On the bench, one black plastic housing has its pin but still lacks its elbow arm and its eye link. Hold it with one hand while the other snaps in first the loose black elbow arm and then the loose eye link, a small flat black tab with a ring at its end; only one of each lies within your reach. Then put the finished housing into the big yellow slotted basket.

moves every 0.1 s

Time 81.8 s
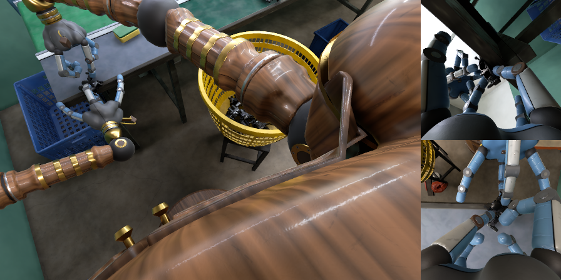C566 R388646382520594472404525515015t500500679i534500632m500534632r466500632e471579361 L387655369444500583500600500018t500519677i616500677m500482678r384500677e352613251

R505505500496511498500
R505505499495513498500
R505504499495512499500
R504504499496509499500
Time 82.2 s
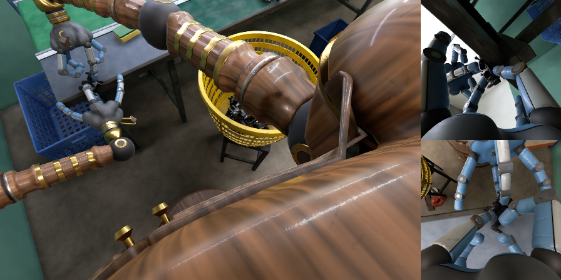C566 R389648382516591462409529529015t500500679i534500632m500534632r466500632e471581361 L387655369444500583500600500018t500519677i616500677m500482678r384500677e352613251

R503504500498505500500
R502505499
R503505499
R502505498500500500500
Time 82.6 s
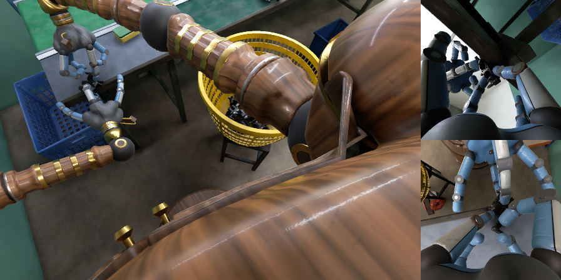C566 R389650382515591460410529532015t500500679i534500632m500534632r466500632e471583361 L387655369444500583500600500018t500519677i616500677m500482678r384500677e352613251

R502505499
R502507499
R502510499
R502512499
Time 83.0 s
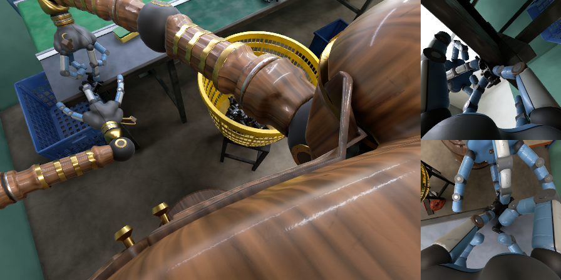C566 R389651383515590460410529531015t500500679i534500632m500534632r466500632e469582360 L386655369444500583500600500018t500519677i616500677m500482678r384500677e351613251

R502514498
R502517498
R502518498
R502520499
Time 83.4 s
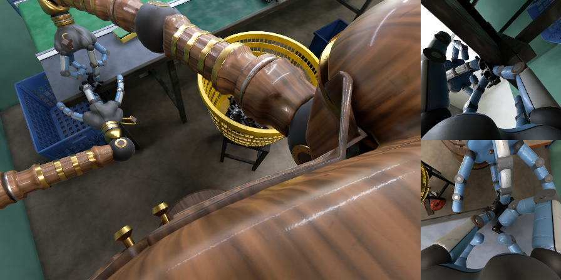C566 R388651383516590460410529531014t500501678i534500632m500534632r466500632e468582360 L386655369444500583500600500018t500519677i616500677m500482678r384500677e351613252

hold
hold
R502521498
R502522498
R502523498
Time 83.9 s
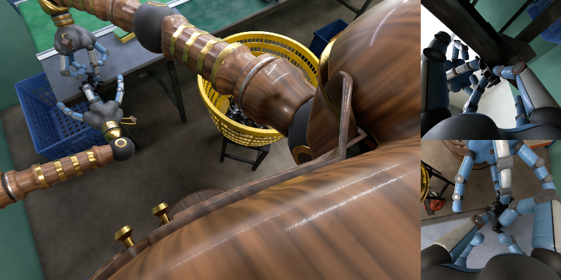C566 R388651383516590460410530531014t500501678i534500632m500534632r466500632e467582359 L386655370444500583500600500018t500519677i616500677m500482678r384500677e351613252

R502524498
R502526498t500498501
R502527498
hold
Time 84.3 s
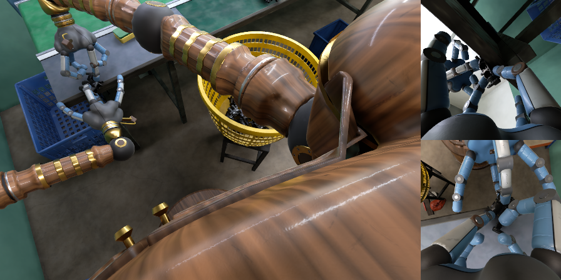C566 R388651384516590460410530531014t500501678i534500632m500534632r466500632e466582359 L386655370444500583500600500018t500520677i616500677m500482678r384500677e351613252

hold
R502524498
R502520498t500497501
R502515498e506507505
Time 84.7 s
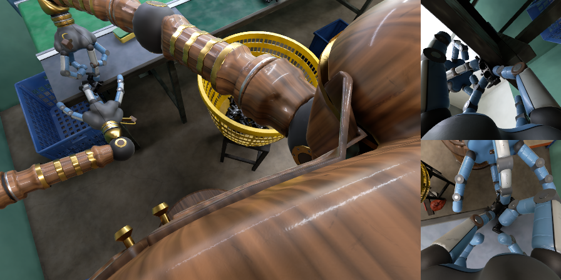C566 R388651383516590460410530531014t500500678i534500632m500534632r466500632e467582359 L386655370444500583500600500018t500519677i616500677m500482678r384500677e351613252

R502511498t500497502
R502506498t500499501
R501501498
R500499498t500498501
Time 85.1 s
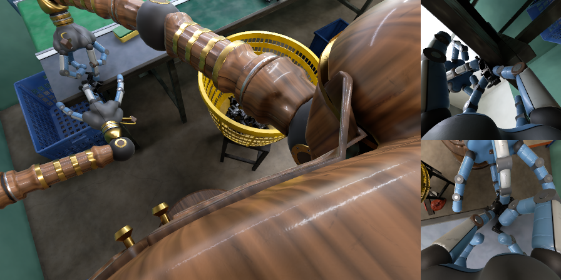C566 R389650383516590460410530532016t500499679i534500632m500534632r466500632e469581360 L387654369444500583500600500018t500519677i616500677m500482678r384500677e352613251

R499497498
R498496499
R498497499
Rt500501500
